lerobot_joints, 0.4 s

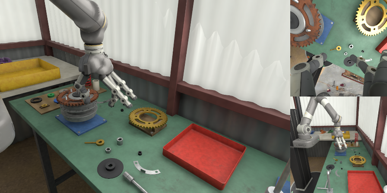R joints -71 30 -81 132 24 57 1, 438 -10 918, 2 -2 -100, 59 -81 3, 72, tips 0 -49 176, 30 125 157, 0 46 178, -30 124 157. Torso joints 705. Base. Camera 140 -581 1243, 61 66 -44, 75 -66 5
{"j1.pos": -70.5, "j2.pos": 30.1, "j3.pos": -81.5, "j4.pos": 132.4, "j5.pos": 24.3, "j6.pos": 56.8, "j7.pos": 1.4, "grip.pos": 47, "thumb_x.pos": 0.0, "thumb_y.pos": -48.7, "thumb_z.pos": 175.6, "index_x.pos": 30.3, "index_y.pos": 124.7, "index_z.pos": 156.9, "middle_x.pos": 0.0, "middle_y.pos": 46.2, "middle_z.pos": 178.3, "ring_x.pos": -30.3, "ring_y.pos": 124.3, "ring_z.pos": 157.2, "t1.pos": 704.5, "forward.pos": 0.0, "left.pos": 0.0, "turn_left.pos": 0.0}

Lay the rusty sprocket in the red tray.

{"j1.pos": -89.5, "j2.pos": 30.2, "j3.pos": -88.7, "j4.pos": 129.6, "j5.pos": 19.5, "j6.pos": 64.7, "j7.pos": 9.7, "grip.pos": 47, "thumb_x.pos": 0.0, "thumb_y.pos": -48.8, "thumb_z.pos": 175.4, "index_x.pos": 30.3, "index_y.pos": 125.1, "index_z.pos": 157.1, "middle_x.pos": 0.0, "middle_y.pos": 46.1, "middle_z.pos": 178.4, "ring_x.pos": -30.3, "ring_y.pos": 124.4, "ring_z.pos": 157.1, "t1.pos": 704.2, "forward.pos": -0.1, "left.pos": 0.0, "turn_left.pos": 0.0}
